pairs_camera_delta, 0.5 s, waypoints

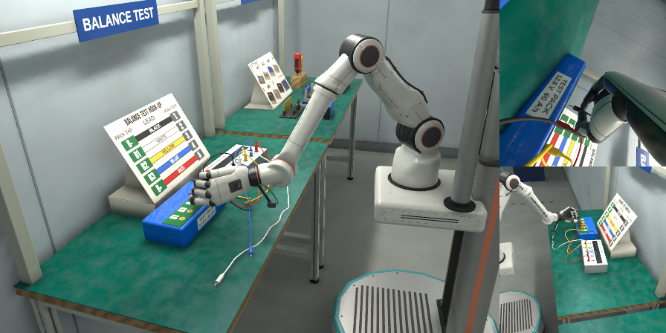R -177 79 1375, -79 -1 61, -57 36 -74, 0, tips 24 54 155, 26 79 157, 9 64 89, -15 62 79, -32 60 72. Base. Camera 756, -5 -91 -42

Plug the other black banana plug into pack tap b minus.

position x=+2 y=+5 z=+1 grip=+1 thumb thumb_x=+1 thumb_y=+7 thumb_z=-4 index index_x=+2 index_y=-7 index_z=-4 middle middle_x=+0 middle_y=+0 middle_z=+1 ring ring_x=-1 ring_y=+0 ring_z=+0 little little_x=+0 little_y=+0 little_z=-1 | base forward=+0 left=+0 turn_left=+0.0
